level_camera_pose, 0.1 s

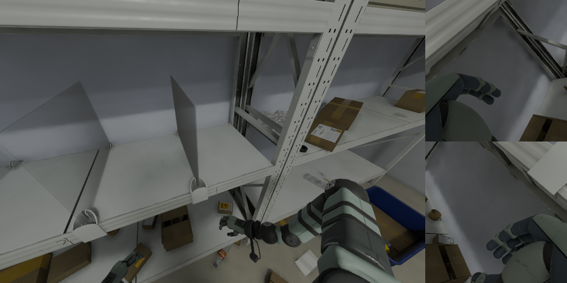R 58 703 286, -42 90 9, -76 -40 51, 30, tips 12 18 104, 18 61 106, 3 61 106, -10 61 102. L -292 704 151, 24 90 37, -19 42 -89, 70, tips 13 2 104, 20 -80 105, 6 -81 105, -8 -34 55. Base. Head -22 36. Camera 1551, 0 58 81, 100 0 0
R514676322458590509424460551030t500500500i500500500m500500500r500500500 L427676288524590537481542411070t500500500i500500500m500500500r500500500 B500500500 E500500

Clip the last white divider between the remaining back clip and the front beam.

R515676322458590509424460551030 E501500
